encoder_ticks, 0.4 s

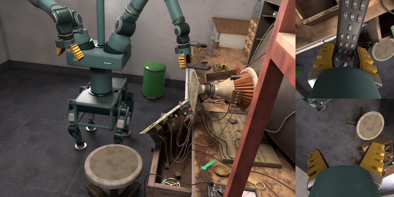R joints -1 55 41 73 -43 83 -112, 587 31 965, -13 5 -99, 34 94 0, 87. L joints 34 9 -25 118 -21 20 19, 302 594 884, 15 26 -95, 87 -50 0, 43. Torso joints 9. Camera 1694 544 1411, -87 -10 -48, -15 99 6
2034,2672,2520,2876,1558,2996,778,87,2432,2153,1768,3391,1811,2277,2263,43,9

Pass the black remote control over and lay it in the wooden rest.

2034,2672,2520,2876,1558,2996,778,87,2482,2243,1724,3258,1881,2288,2345,34,9
